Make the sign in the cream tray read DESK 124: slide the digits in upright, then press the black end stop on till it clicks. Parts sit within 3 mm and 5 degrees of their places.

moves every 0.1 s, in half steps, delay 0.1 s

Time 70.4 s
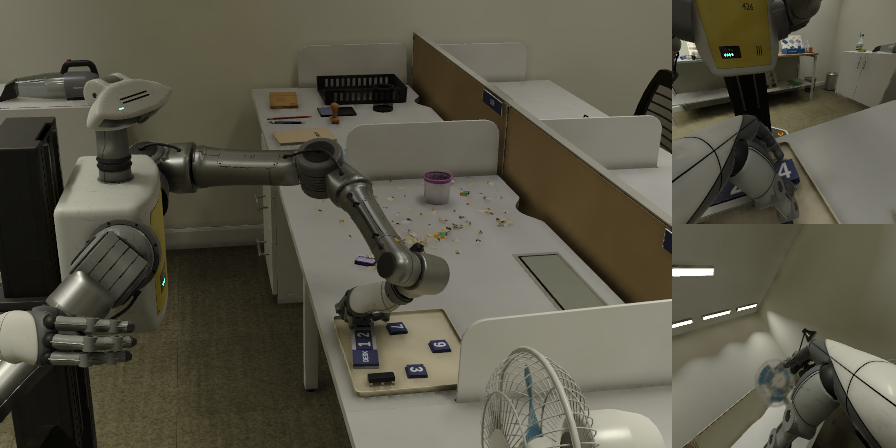C522 R428639505591518537541469414104t509490633i525612635m507613635r489613631e346715540 L517722665500586551600499502020t516474622i517424624m507453580r489457571e494648699

L493484517471502492500e500462565
L495486516472502489500
L506490526482502487500
L518494536494500483500
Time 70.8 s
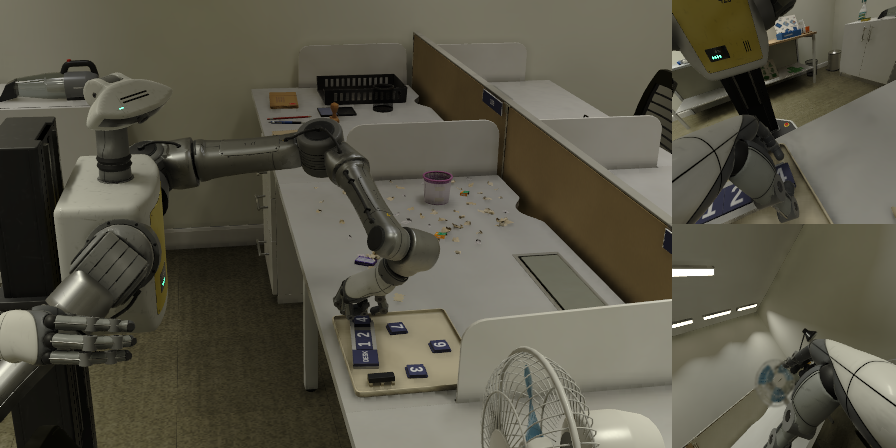C522 R428639506591518537541468414104t509490633i525612635m507613635r489613631e346715540 L517720669508593535600492501020t516474622i517424624m507453580r489456571e494641713

L523498528499500480500
L522504516500500482500
L515506503501500488500
L506506495
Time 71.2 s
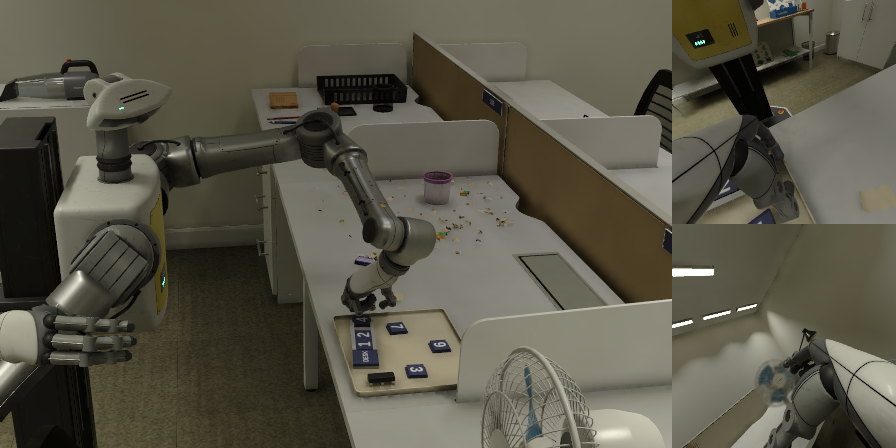C522 R428639505591518537541468414104t509490633i525612635m507613635r489613631e346715540 L523721672518592535598480501020t516474622i517424624m507453580r489456571e494639717

L501504484
L501500475
L501498470e502502468
L499500471e502502468
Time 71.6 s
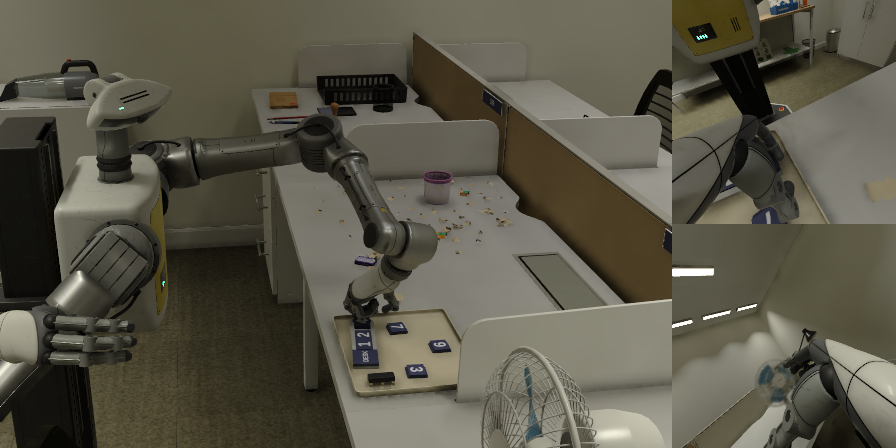C522 R428639505591518537541469414104t509490633i525612635m507613635r489613631e346715540 L523722667519592535598480501020t516474622i517424624m507453580r489456571e494640712

L498500479
L498500487
hold
hold
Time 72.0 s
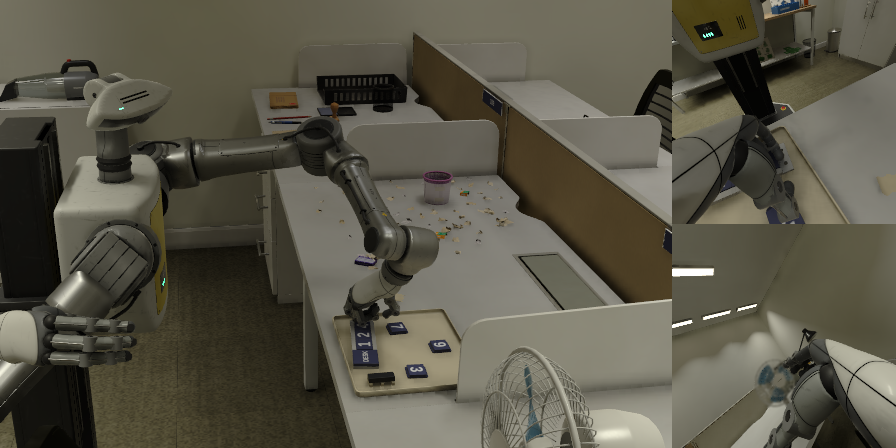C522 R428639505591518537541468414104t509490633i525612635m507613635r489613631e346715540 L523722664519592535598480501019t516474622i517425623m507453580r489456571e494640709

hold
L498486505498500501500
L497474508500500504500
L497464513500500513500
L501462515498500523500
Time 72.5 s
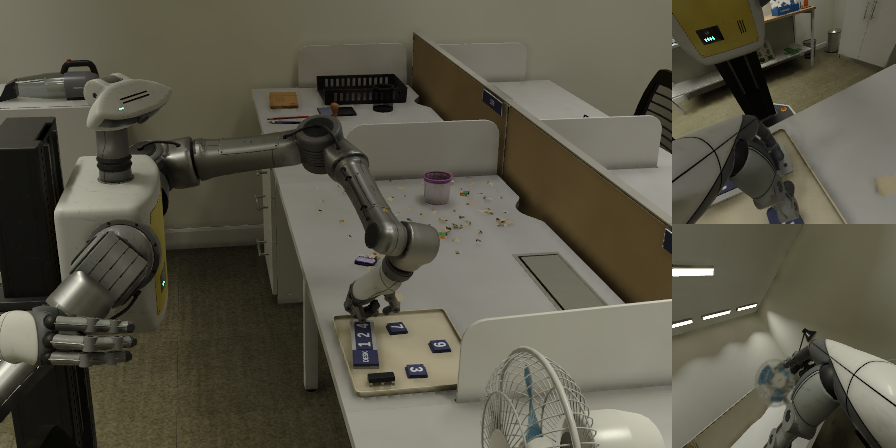C522 R428639505591518537541468414104t509490633i525612635m507613635r489613631e346715540 L523718665516592535598482501019t516474622i517424624m507453580r489456571e494639710

L503468514498500528500
L499478512500500522500
L498486505500500513500
Le500498487
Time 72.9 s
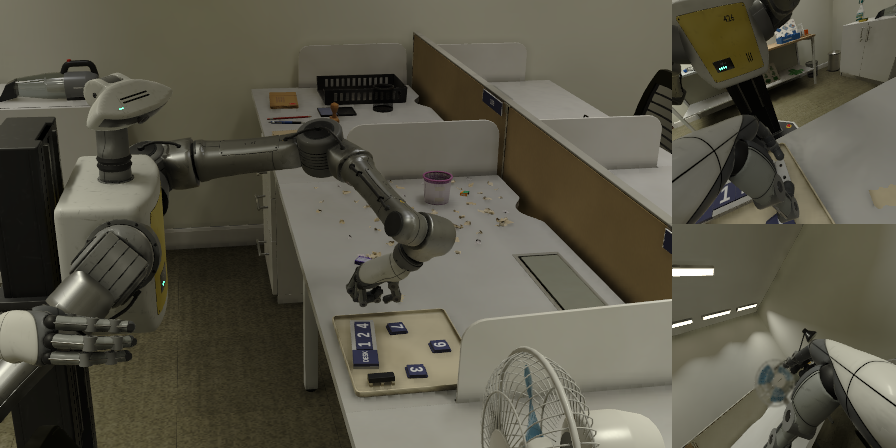C522 R428639505591518537541469414104t509490633i525612635m507613635r489613631e346715540 L523712667501594534600499501020t516474622i517424624m507453580r489456571e494642708

hold
hold
hold
Lt499502503i499495504
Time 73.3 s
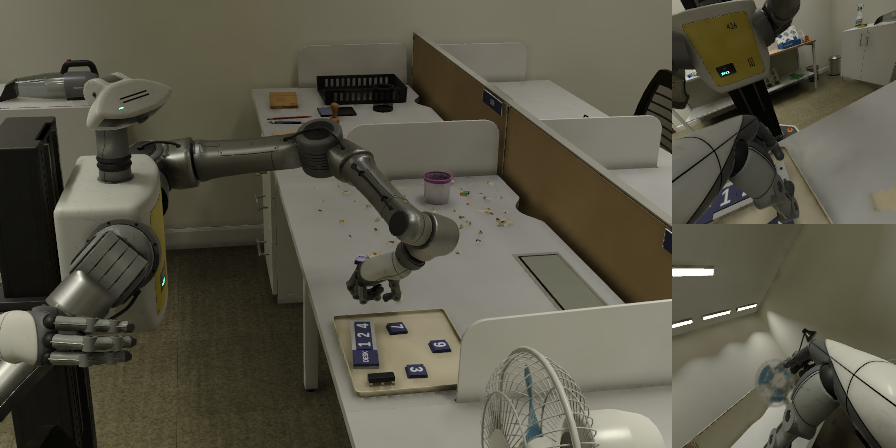C522 R428639505591518537541469414104t509490633i525612635m507613635r489613631e346715540 L523712667499594534600500501020t516474622i517424624m507453580r489456571e494641707

Lt497512510i498484511
Lt495525512i499472511
Lt495529507i501472505
Lt496523500i501485500
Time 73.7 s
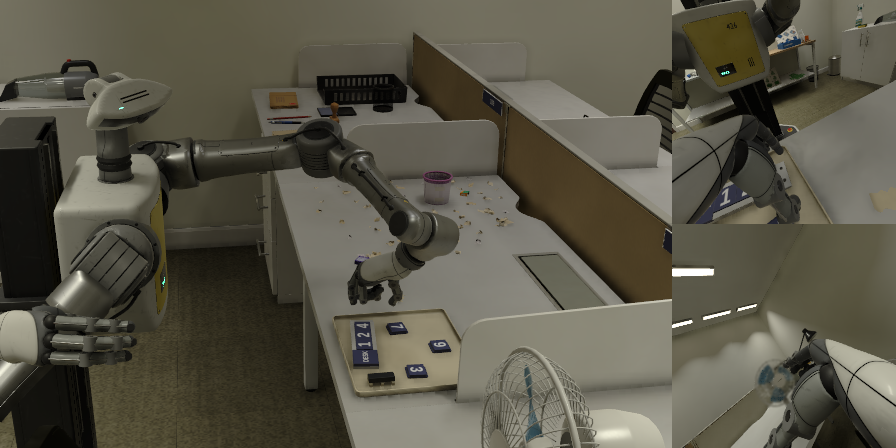C522 R428639505591518537541469414104t509490633i525612635m507613635r489613631e346715540 L523712667499594534600500501058t511498635i516395636m507453580r489456571e494641707

Lt498512498i501493498
Li500497499
hold
hold
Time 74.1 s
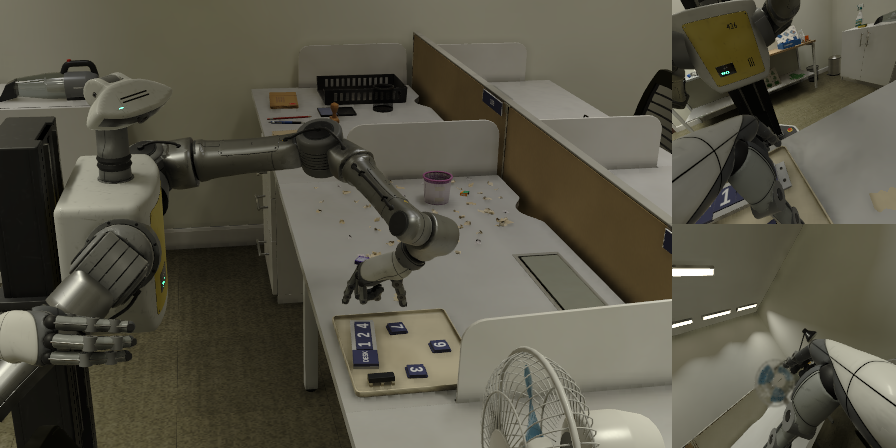C522 R428639505591518537541469414104t509490633i525612635m507613635r489613631e346715540 L523712667499594534600500501074t509510633i516387634m507453580r489456571e494641707

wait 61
Le502514504
Le503532514
L497500504e505544518
Le506546512
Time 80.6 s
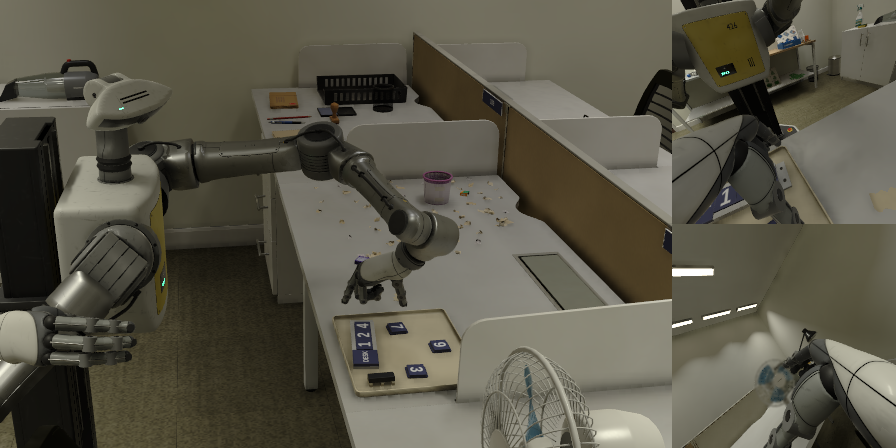C522 R428639505591518537541469414104t509490633i525612635m507613635r489613631e346715540 L523712667499594534600500501074t509510633i516387634m507453580r489456571e495646710

L500500496497498499500t501494501i500507502
L503498476490492498500t501491501i500511501
L506498459483488497500t502489501i500513501e501502484
L508498446477484498500t502490500i500511500e500504482
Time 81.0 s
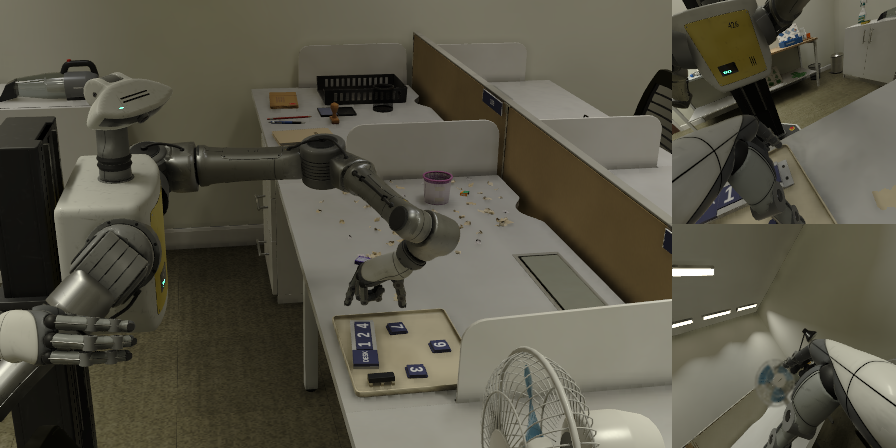C522 R428639505591518537541468414104t509490633i525612635m507613635r489613631e346715540 L524712664499596529600500505061t510503634i516397636m507453580r489456571e495650709

L510498441473480496500t502490500i500510500e503506485
L511498438472480494500t502490500i500510500e502510490
L509498439474482493500t501496500i500504500e502508490
L508498446477484494500t501497500i500503500e498508496
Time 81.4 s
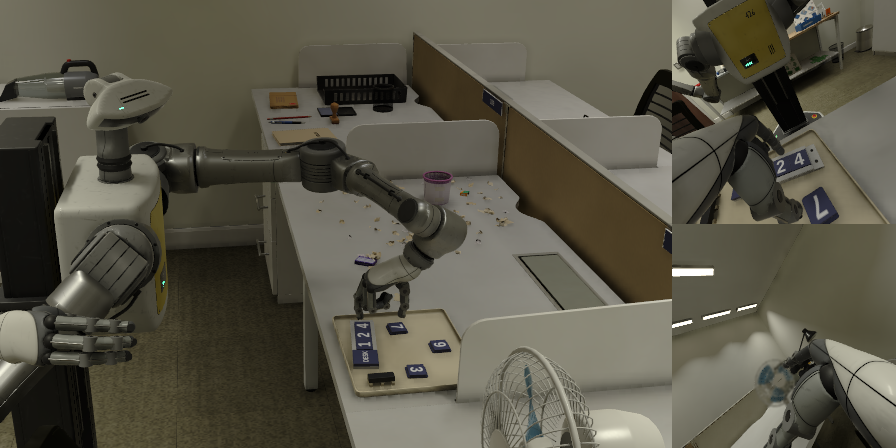C522 R428639505591518537541469414104t509490633i525612635m507613635r489613631e346715540 L526712650498599511598500518042t512490634i516410636m507453580r489456571e495651707

L507498461481474494500t501497500e502506513
L502500481488450495500e502500548
L498498496494424496500t500502500e498492584
L498496505497404499500t500498500i500505500m500500499r500500499
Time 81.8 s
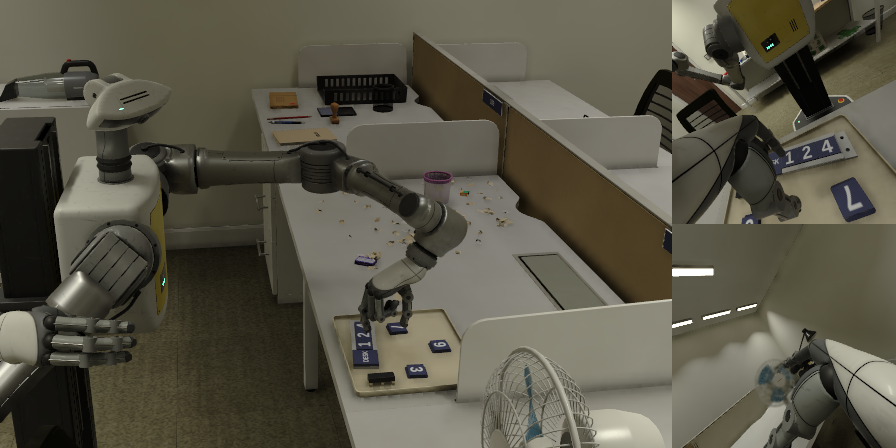C522 R428639505591518537541469414104t509490633i525612635m507613635r489613631e346715540 L527713642501600502589499545039t512487634i516412636m507453580r489456571e495651716

L498496505497394499500t500502500i500501500m499500500r500500501e482472610
L497498504497390499500t500498500i500499500e473446601
L496498502496394497500m500500501
L496498502496406497500
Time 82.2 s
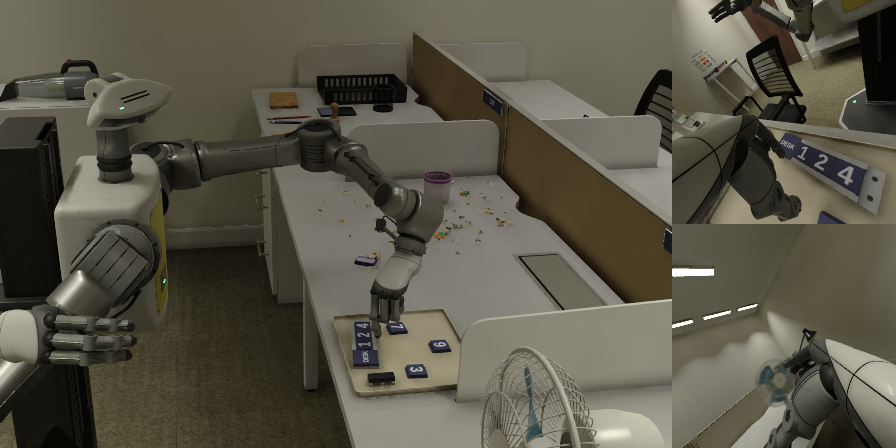C522 R428639506591518537541468414104t509490633i525612635m507613635r489613631e346715540 L528713642500600503532497595038t512487634i516413636m506453580r489456572e491640736

L496498502496418497500e471390508
L496498502496430497500
L497496504496444497500
L494496505497456499500e479432468
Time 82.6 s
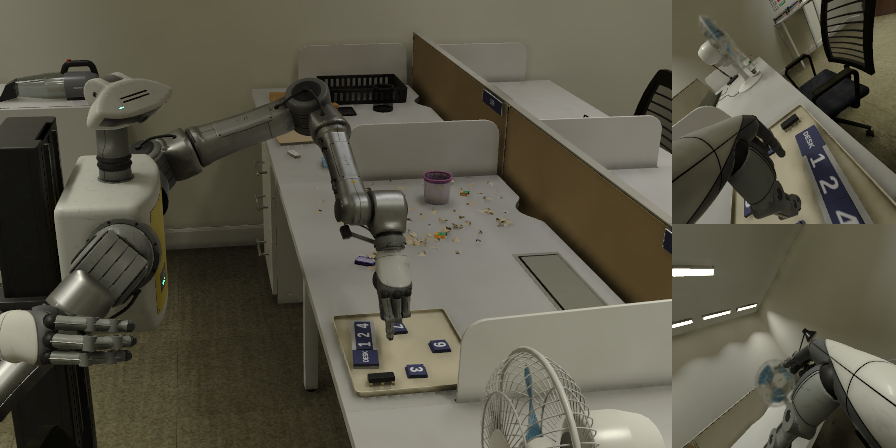C522 R428639505591518537541468414104t509490633i525612635m507613635r489613631e346715540 L528713642500600502475498597038t513486634i516412636m507453580r489456572e485616731

L491498505498462501500e497506520
L493502504497462499500e510560551
L500500504499456498500e514572549
L499498503499434498500
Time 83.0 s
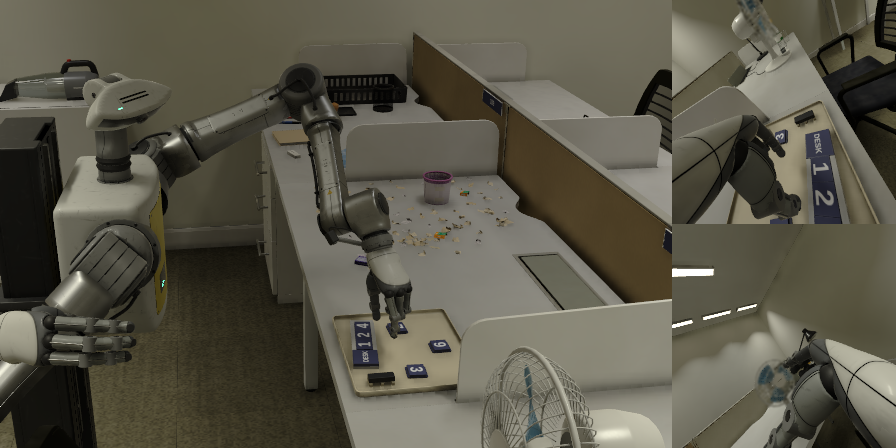C522 R428639506591518537541468414104t509490633i525612635m507613635r489613631e346715540 L527713642500600501447499585038t513486634i516412636m507453580r489456572e486623738

L498498501499408498500e518554500
L498498501498404496500
L499498498499416498500
L496500493496444500500e513504460
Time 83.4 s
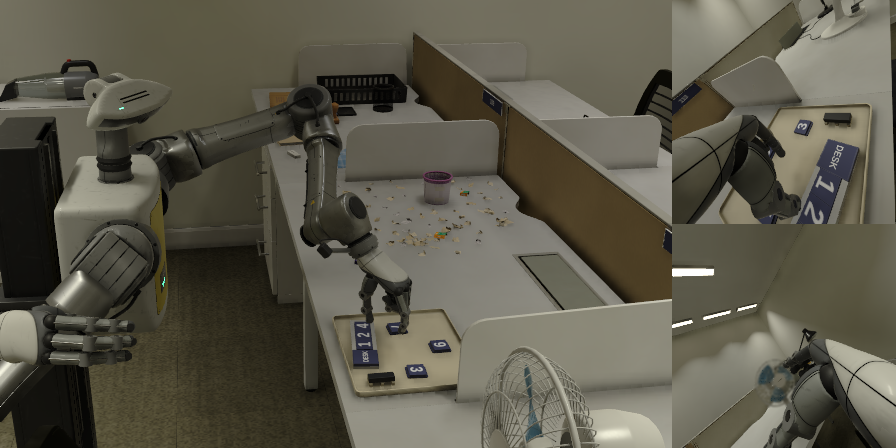C522 R428639505591518537541469414104t509490633i525612635m507613635r489613631e346715540 L527712642500600500408500538038t513486634i516412636m507453580r489456572e489631734

L495500487492474502500
L493502477484486504500
L491504469475486504500
L493504463472484503500
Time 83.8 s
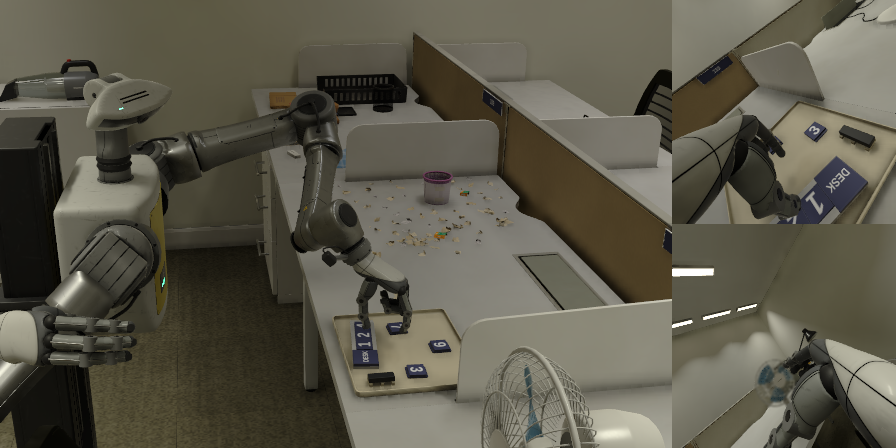C522 R428639505591518537541468414104t509490633i525612635m507613635r489613631e346715540 L526713638498599490401500517038t513486634i516412636m507453580r489456572e491635732

L492504462471484501500
L492504462470482502500
L490504463469482500500
L490504463470484499500e506554495
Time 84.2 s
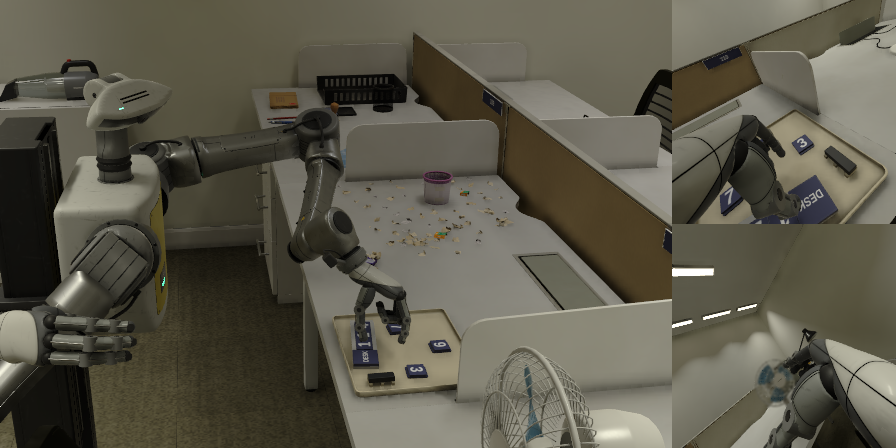C522 R428639505591518537541469414104t509490633i525612635m507613635r489613631e346715540 L525714628499595469400500504038t513486634i516412636m507453580r489456572e492647732

L489504461470484498500e506558495
L491504460470484498500e505564488
L492504462470484498500e503566485
L492504471476486497500
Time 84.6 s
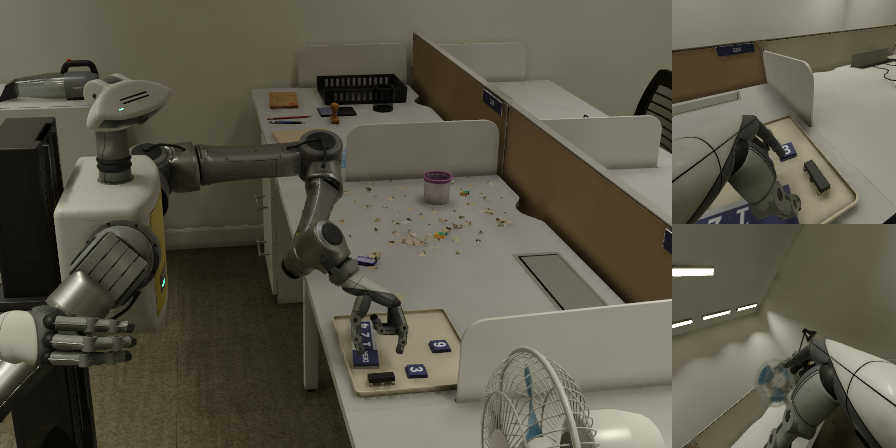C522 R428638505591518537541468414104t509490633i525612635m507613635r489613631e346714540 L523714619504586449400500492038t513486634i516412636m507453580r489456572e493659730

L493502481483490497500
L495500489490496498500
L498500496
L498498501499500498500
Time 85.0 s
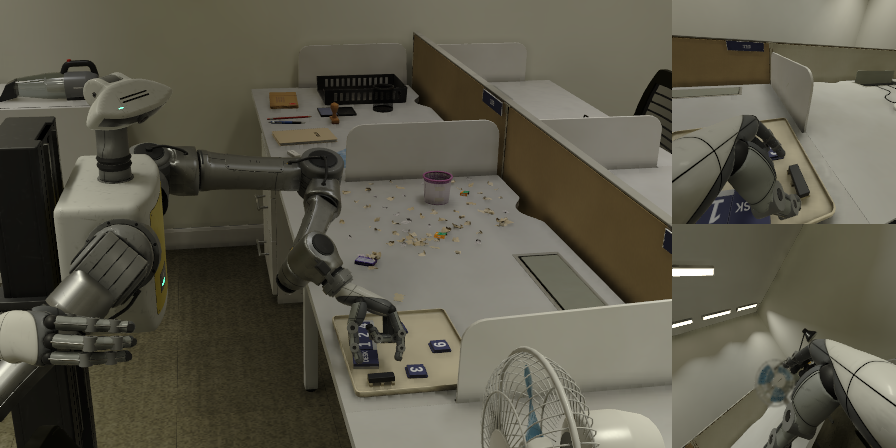C522 R428639505591518537541469414104t509490633i525612635m507613635r489613631e346715540 L523715614509580441401500486038t513486634i516412636m507453580r489456572e493665729

hold
hold
L502506490
L504516478500498500500
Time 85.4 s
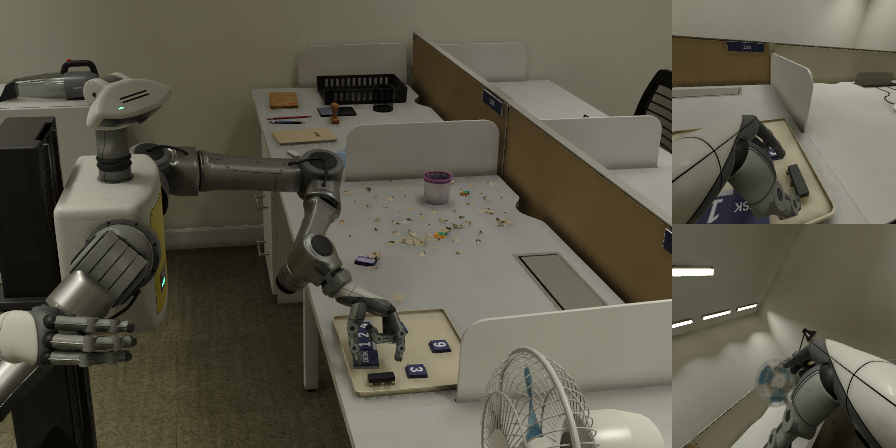C522 R428639505591518537541468414104t509490633i525612635m507613635r489613631e346715540 L523715614509580441401501486038t513486634i516412636m507453580r489456572e493666728

L503522476
L502522481
L500520491498500501500
L500514500e500508496
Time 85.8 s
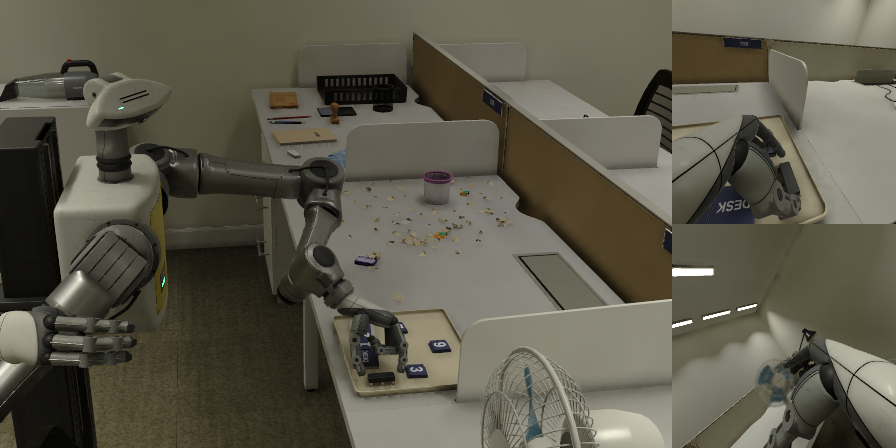C522 R428639505591518537541469414104t509490633i525612635m507613635r489613631e346715540 L524720609509580441401500485038t513486634i516412636m507453580r489456572e493670723

L498506501
hold
hold
Li500502500
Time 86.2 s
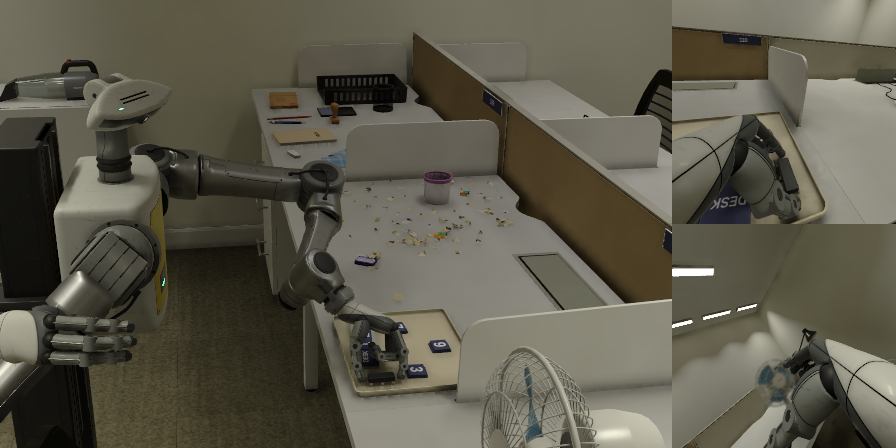C522 R428639505591518537541469414104t509490633i525612635m507613635r489613631e346715540 L524721609509580440401500485038t513486634i516412636m507453580r489456572e494670723

Lt501497500i500505500
hold
Li500505500
Lt500498500i500505500
Lt500498500i500506500
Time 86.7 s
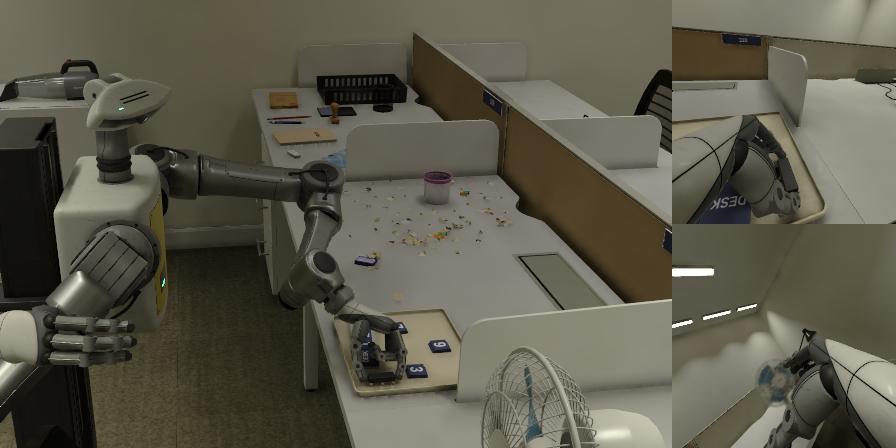C522 R428639505591518537541469414104t509490633i525612635m507613635r489613631e346715540 L524721609509580440401500485032t513484634i516418636m507453580r489456572e494670723

Lt500502500i500501500
Lt500494499i500507498m500500499r500500499
Lt501485498i502514497m500500496r500500497
Lt501479496i502519495
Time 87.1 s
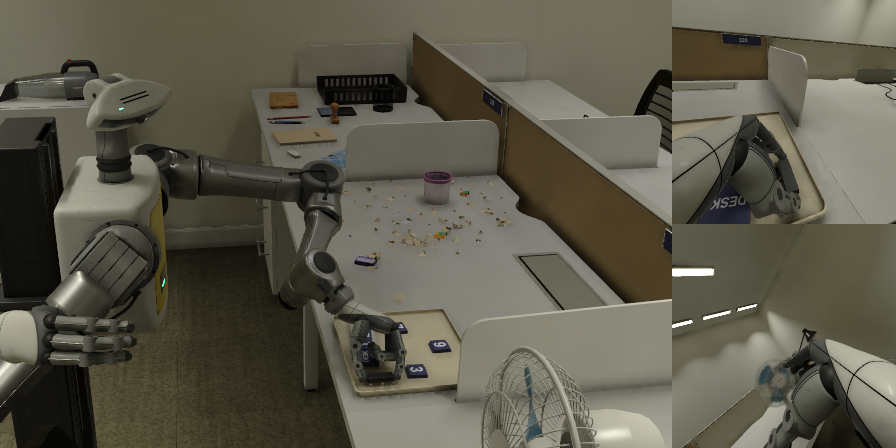C522 R428639505591518537541469414104t509490633i525612635m507613635r489613631e346715540 L524721609509580440401500485030t513484634i516421635m507453580r489456571e494670723

Lt501480497i502518496m500500497r500500497
Lt501479497i502520496m500500497r500500497
Lt501479497m500500497r500500497
Lt501479496m500500497r500500497
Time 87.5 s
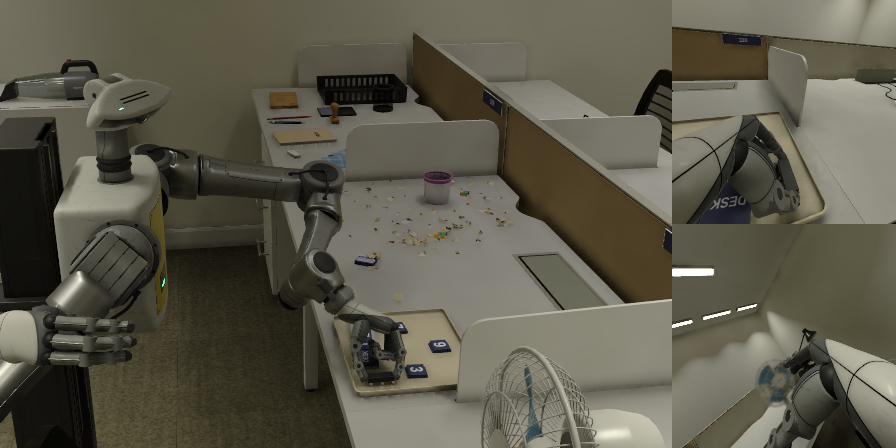C522 R428639505591518537541469414104t509490633i525612635m507613635r489613631e346715540 L524721609509580440401500485029t513482634i517422635m507453574r489456566e494670723

Lt501480496i502520495m500500497r500499497
Lt501480496m500500497r500499497
L499492503t501480496m500500497r500499497
L498486505t501480496m500500497r500499497
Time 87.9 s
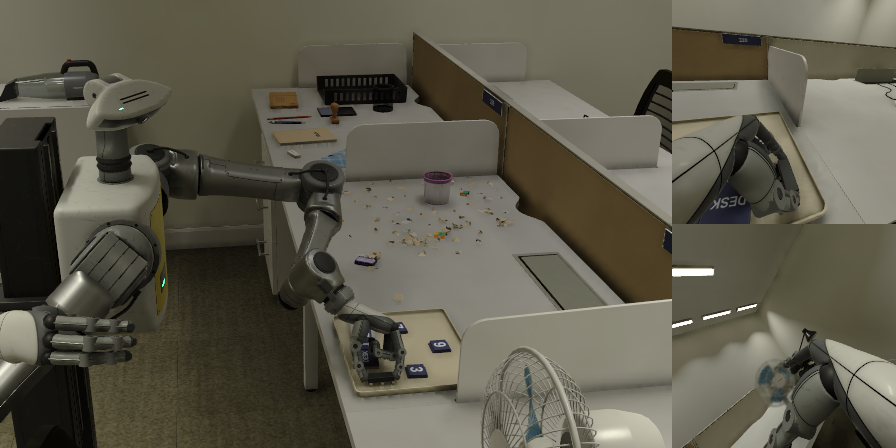C522 R428639505591518537541469414104t509490633i525612635m507613635r489613631e346715540 L524721609509580440401500485029t513482634i516422635m507453570r489455563e494670723

L494480523t501479496m500499498
L492476547500502500500t501479496m500499498r500499499
L491478574500504500500t501479496r500499499e485476577
L489480593500506500500t501479496e477470595
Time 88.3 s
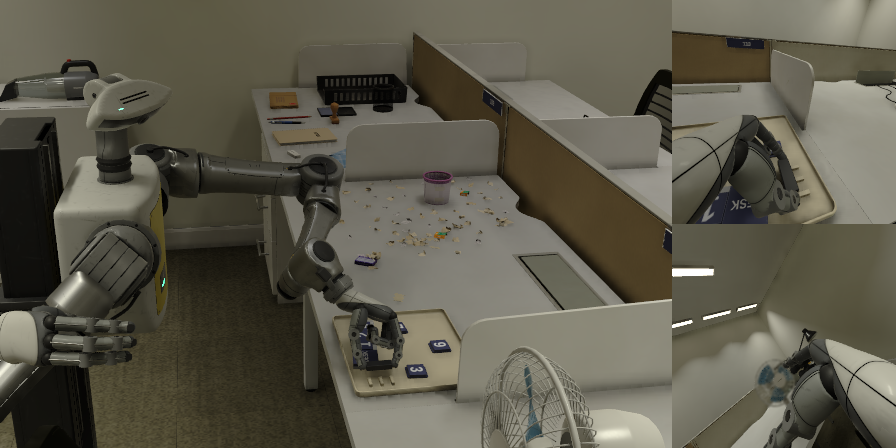C522 R428639505591518537541469414104t509490633i525612635m507613635r489613631e346715540 L523717618508580440401500486029t513482634i516422635m507452568r489454560e492667733

L487480601500508500500t501479496e467476602
L485482602500506500500t501479496e459480604
L486490604500506500500t501479496e453480601
L486498604500506500500t501480496e446482597
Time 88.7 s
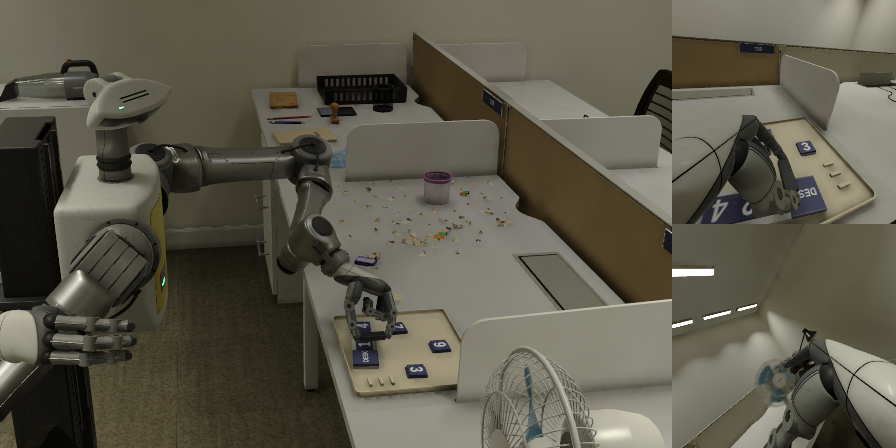C522 R428639505591518537541468414104t509490633i525612635m507613635r489613631e346715540 L520713640506580440400500490029t513482634i516422635m507452568r489454560e484662756

L487504603500508500500t501480496
L486510604501508502500t501479496
L486514604501506502500t501479496e427490586
L487514598500506500500t501479496e425488577
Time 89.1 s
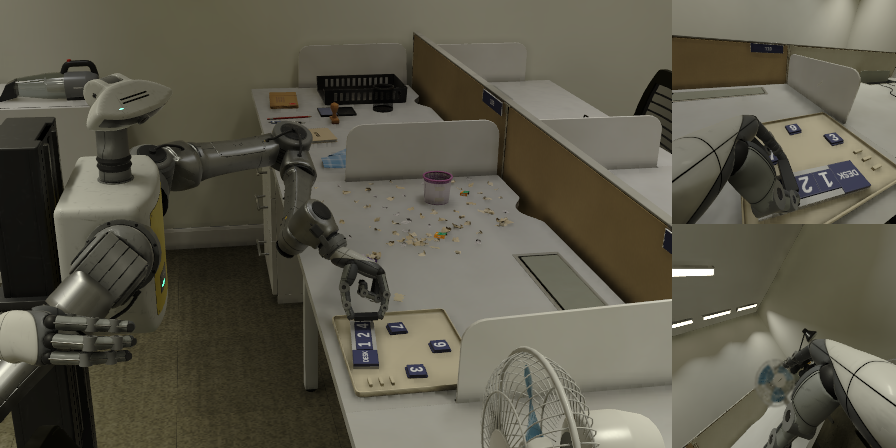C522 R428639506591518537541468414104t509490633i525612635m507613635r489613631e346715539 L518715662503580440400500495029t513482634i516422635m507452568r489454560e470660776

L489510580t501480496e438488559
L492506558498504501500t501480496
L495506530t501479496
Lt501479496
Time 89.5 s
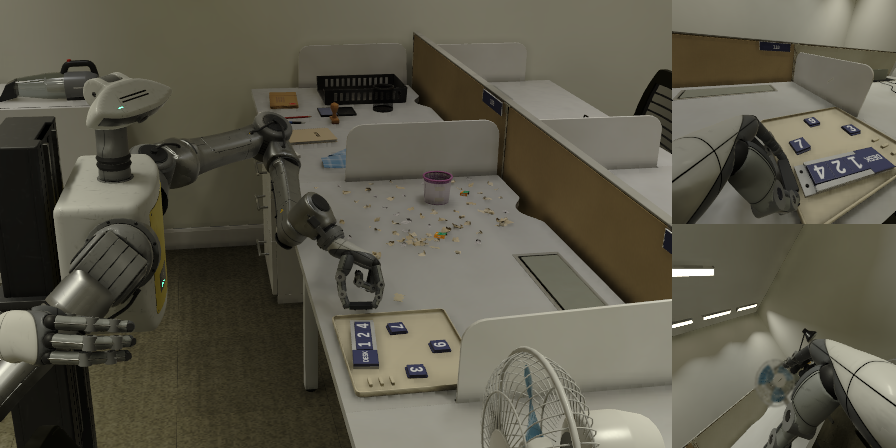C522 R428639506591518537541468414104t509490633i525612635m507613635r489613631e346715540 L517717675501579439400500498029t513482634i516422635m507452568r489454560e460659786

Lt501479496
Lt500480496
L499498498t500480496
L499500485t500479496
L501502470503500501500t500479496
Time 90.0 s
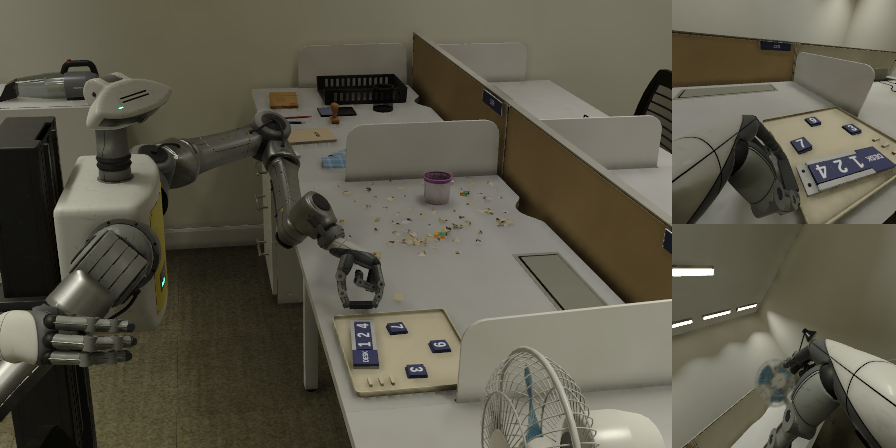C522 R428639506591518537541468414104t509490633i525612635m507613635r489613631e346715540 L517717674501579439400500498029t513482634i516422635m507452568r489454560e461659785

L501504463t500479496
L500504464t500480496
L497506477t500480496
L497508490t500479496
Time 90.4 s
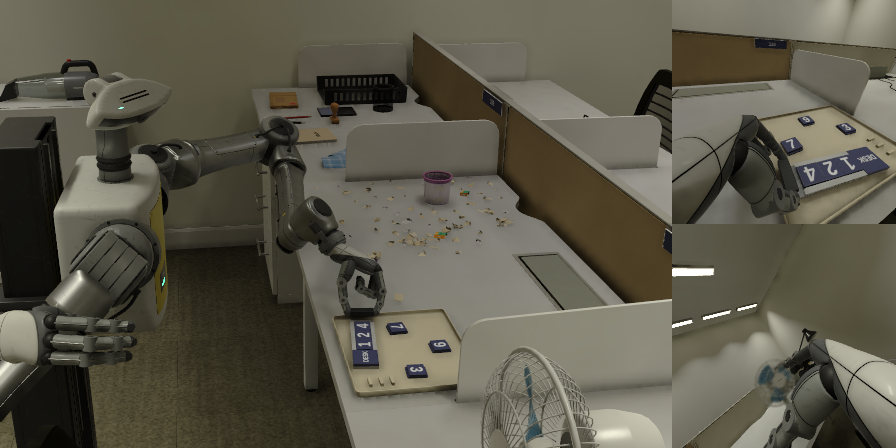C522 R428639505591518537541469414104t509490633i525612635m507613635r489613631e346715540 L517719667501580440400499498029t513482634i516422635m507452568r489454560e466661780

L498508496t500479496
L499506498t500479496
L499504498t500480496
L498504501t500480496
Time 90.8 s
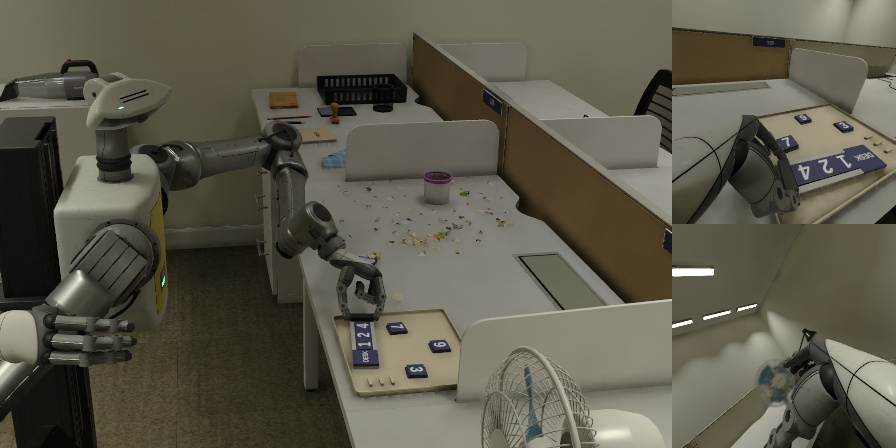C522 R428639505591518537541468414104t509490633i525612635m507613635r489613631e346715540 L517720666501580440400500498029t513482634i516422635m507452568r489454560e467663779

Lt500479496
Lt500479496i503520495
Lt500479496
Lt500480496
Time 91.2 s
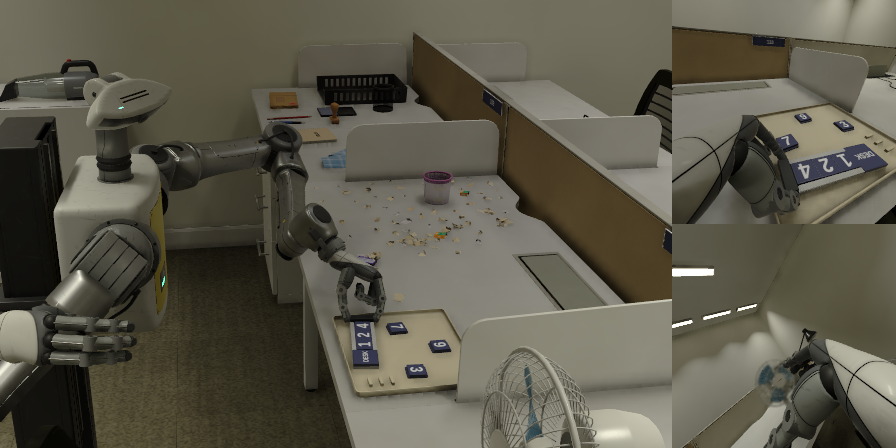C522 R428639505591518537541468414104t509490633i525612635m507613635r489613631e346715540 L517721666501580440400500498029t513482634i517422635m507452568r489454560e467664779

L498500501t499480496
L498502501t500479496
L498506501t500479496
L498506501t500479496
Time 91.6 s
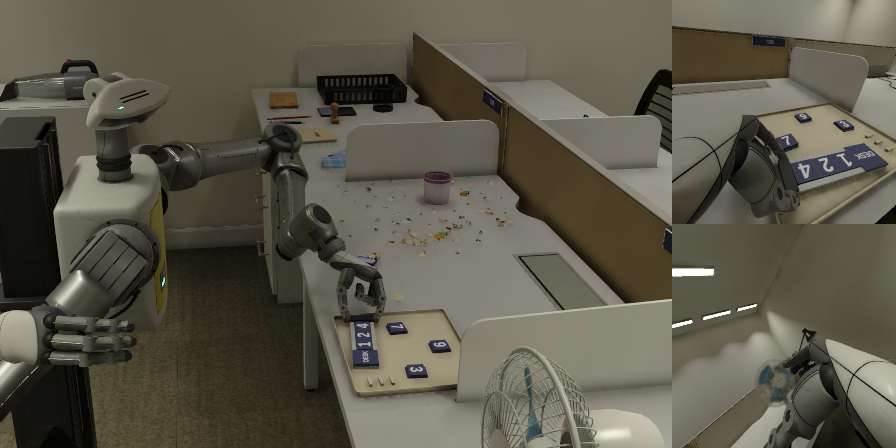C522 R428639505591518537541468414104t509490633i525612635m507613635r489613631e346715540 L517721666501580440400500498029t513482634i517422635m507452568r489454560e467664779

L498508501t500480496e502500499
L498510501t500480496
L498512501t500480496
Lt500480496
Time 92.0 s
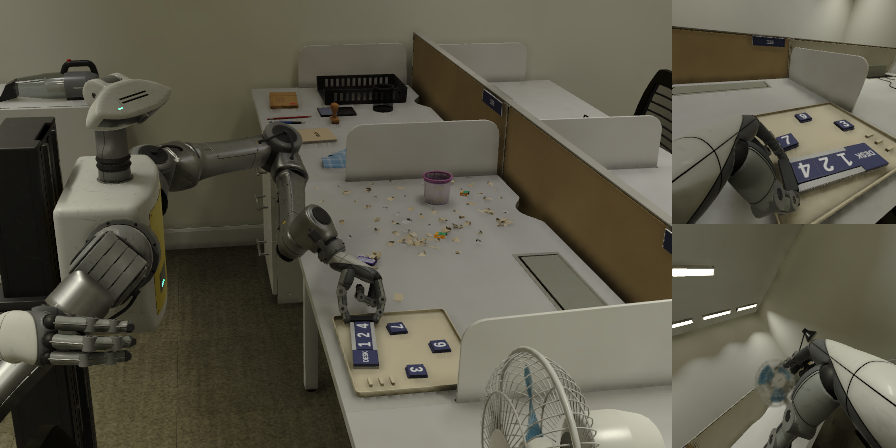C522 R428639505591518537541469414104t509490633i525612635m507613635r489613631e346715539 L517722666501580440400500498029t513482634i517422635m507452568r489454560e467664779

Lt500480496
Lt500480497
Lt500480497
Lt500480497
Lt500480497
L498508501t500480497
L498502501t500480497
L498496501t500480496
L498494501t500479496
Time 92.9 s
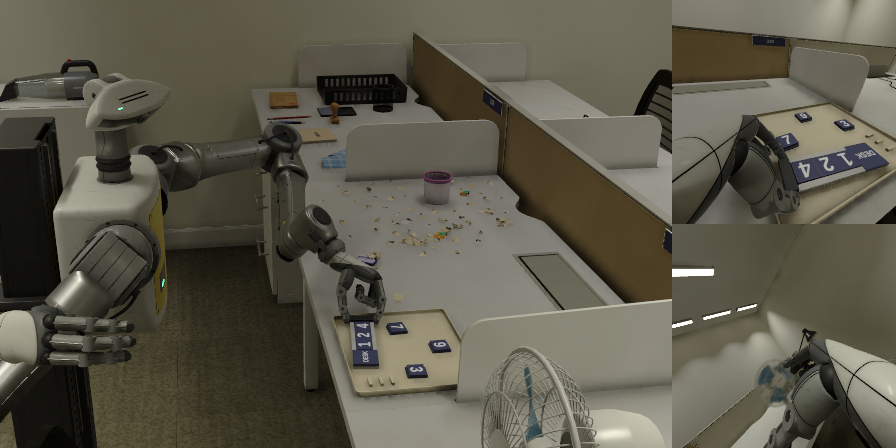C522 R428639505591518537541468414104t509490633i525612635m507613635r489613631e346715539 L517722666501580440400499498029t513482634i517422635m507452568r489454560e467664779

L498492501t500479496
L498490501t501479496
L498490501t501479496
Lt501479496
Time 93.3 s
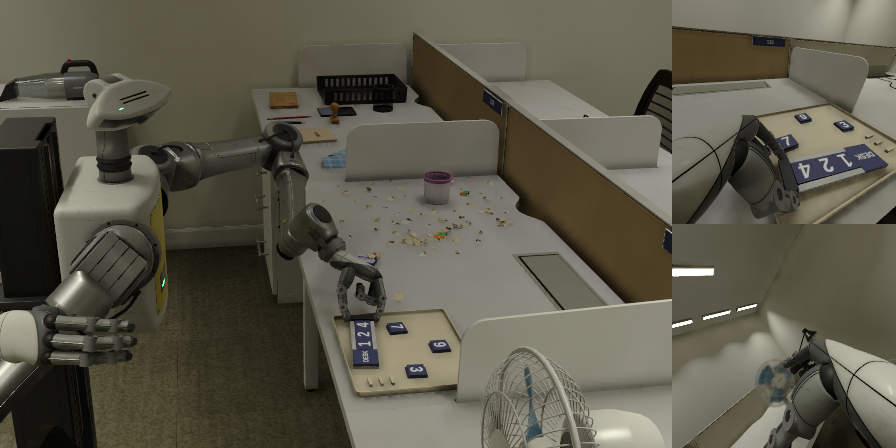C522 R428639505591518537541468414104t509490633i525612635m507613635r489613631e346715539 L517720666501580440400500498029t513482634i517422635m507452568r489454560e467663779

Lt501479496
Lt501479496
Lt501479496
Lt501479496
L496502502t501479496
L496504502t501479496
L498504501t501479496
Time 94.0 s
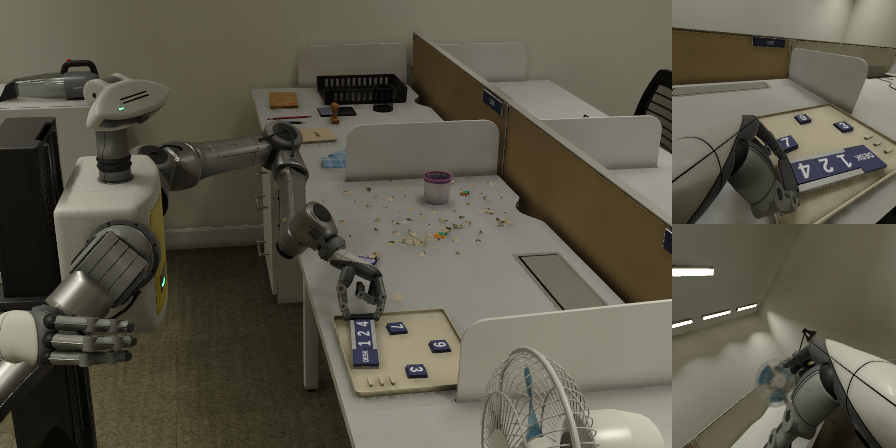C522 R428639505591518537541469414104t509490633i525612635m507613635r489613631e346715539 L517721666501580440400500498029t513482634i517422635m507452568r489454560e467663779

L498504501t500484498i501515497
Lt500495499i500505499
Lt500501500i500499500
hold
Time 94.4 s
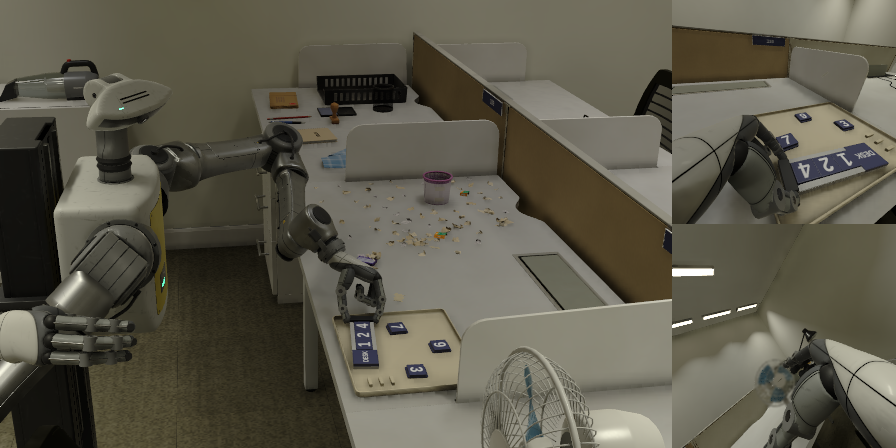C522 R428639505591518537541468414104t509490633i525612635m507613635r489613631e346715539 L517722666501580440400500498032t513484634i517420635m507452568r489454560e467664779

Lt500501500
Li501500500
Lt500502500i501498500
Li500498500
L499496503
L499490503t499503500i499494500m500501505r500502504
L498482501t500501500m500502508r500503507
L498474501t500499500m500501509r500503507
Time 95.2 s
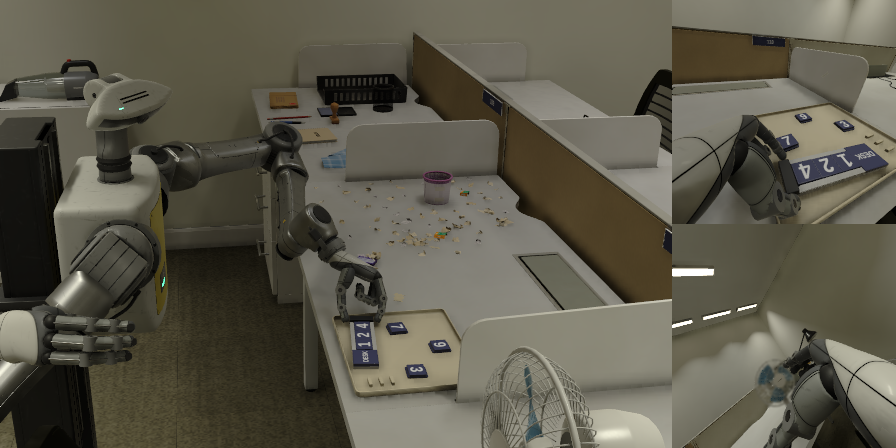C522 R428639505591518537541468414104t509490633i525612635m507613635r489613631e346715539 L517720666501580440400500498037t512487634i517415636m507453570r489455562e467662779

L498468501498500501500t500499500i500498500m500500507r500501506
L500456504493494499500t500503500i500495500r500500504e495474507
L503444510487488497500t499505500i500494500m500500502r500499503
L505438518480480497500m500500501r500500502
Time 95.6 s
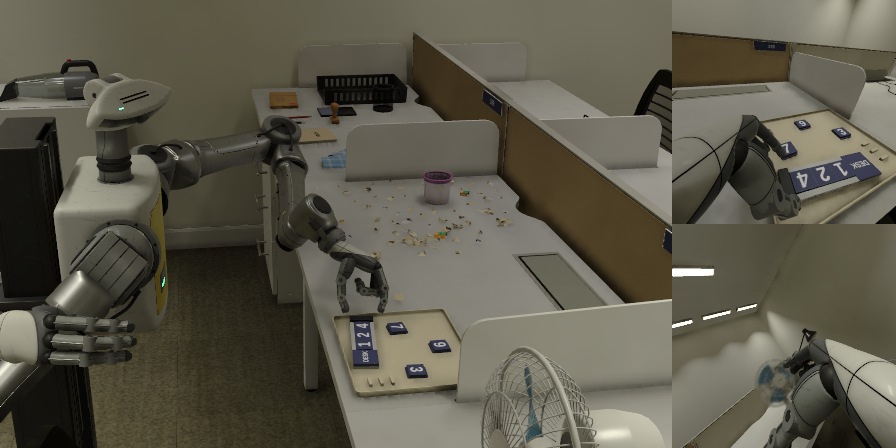C522 R428639505591518537541468414104t509490633i525612635m507613635r489613631e346715540 L518712666503578438400500495041t512488634i516410636m507453579r489457570e465658781

L504440521476476497500
L506442521473474496500t500501500m500500501
L505444518474474493500e480520514
L503456514478480493500e487514509
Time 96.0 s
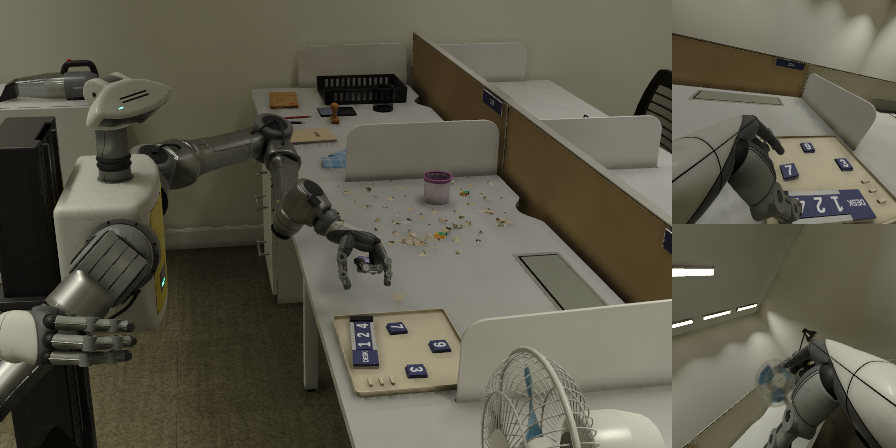C522 R428639505591518537541468414104t509490633i525612635m507613635r489613631e346715540 L520699670517566427403500478045t512491634i516407636m507453580r489457571e460661785

L501470511486486494500
L501486506
L499492503497498499500
hold
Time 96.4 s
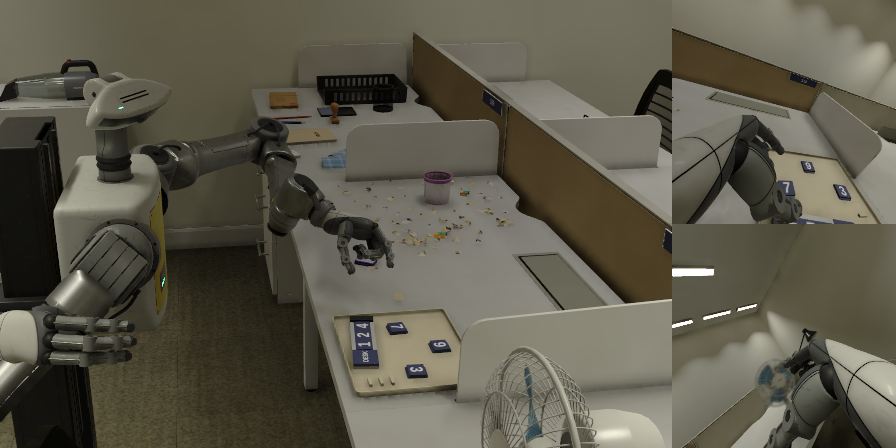C522 R428639505591518537541468414104t509490633i525612635m507613635r489613631e346715540 L521693672525559423405500469045t512491634i516407636m507453580r489457571e459662786

hold
hold
hold
hold
